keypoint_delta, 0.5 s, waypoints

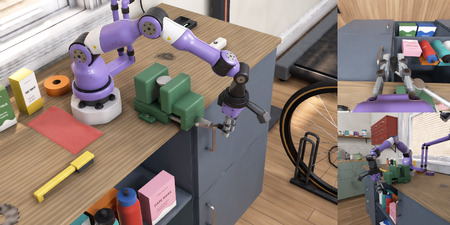R 121 828 971, -12 98 13, -60 4 -80, 16. Camera 1697, -4 61 79, 100 6 0

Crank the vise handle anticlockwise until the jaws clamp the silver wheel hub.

R446516432497498505510500519
